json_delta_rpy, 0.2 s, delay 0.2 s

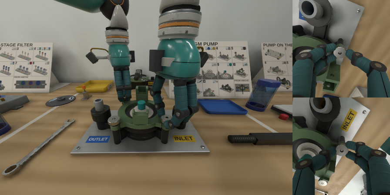R 380 -46 85, 1 1 -100, -86 -50 -1, 17, tips 0 -18 145, 12 16 146, -12 16 146. L 499 74 85, 0 -1 -100, 96 27 -1, 17, tips 0 17 145, 12 -18 146, -12 -17 146. Base. Head 0 25. Camera 201 0 215, 91 0 -42, 0 -100 0

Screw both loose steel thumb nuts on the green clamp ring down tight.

{"right": {"position": {"x": -0.1, "y": -0.1, "z": -0.3}, "rotation": {"roll": 0.3, "pitch": 0.0, "yaw": -24.4}, "grip": 0.01, "thumb": {"thumb_x": 0.0, "thumb_y": 1.1, "thumb_z": -0.5}, "index": {"index_x": 0.0, "index_y": -1.0, "index_z": -0.5}, "middle": {"middle_x": 0.0, "middle_y": -1.3, "middle_z": -0.7}}, "left": {"position": {"x": -0.1, "y": -0.8, "z": -0.1}, "rotation": {"roll": 0.0, "pitch": -0.1, "yaw": -24.3}, "grip": 0.01, "thumb": {"thumb_x": 0.0, "thumb_y": -1.1, "thumb_z": -0.1}, "index": {"index_x": 0.0, "index_y": 1.5, "index_z": 0.0}, "middle": {"middle_x": 0.0, "middle_y": 1.4, "middle_z": 0.0}}}
